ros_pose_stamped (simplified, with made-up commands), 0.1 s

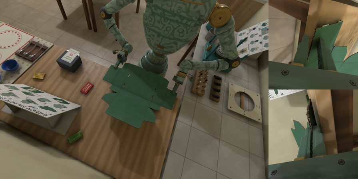R 393 -256 776, 100 -2 -9, -9 0 -100, 2. L 397 223 778, 76 1 -65, 65 -2 76, 17. Base. Camera 920 19 1587, -45 -8 -89, -38 92 12
right_pose: {position: {x: 0.3931, y: -0.2558, z: 0.7765}, orientation: {x: -0.518, y: 0.527, z: -0.480, w: 0.472}}
right_gripper: {position: 0.0018}
left_pose: {position: {x: 0.3969, y: 0.2227, z: 0.7778}, orientation: {x: 0.648, y: 0.638, z: 0.302, w: 0.286}}
left_gripper: {position: 0.0173}
base: {forward: 0.0000, left: 0.0000, turn_left: 0.000}

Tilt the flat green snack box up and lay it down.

right_pose: {position: {x: 0.3890, y: -0.2563, z: 0.7610}, orientation: {x: -0.498, y: 0.502, z: -0.506, w: 0.494}}
right_gripper: {position: 0.0000}
left_pose: {position: {x: 0.3935, y: 0.2231, z: 0.7624}, orientation: {x: 0.651, y: 0.635, z: 0.300, w: 0.287}}
base: {forward: 0.0001, left: 0.0000, turn_left: 0.000}
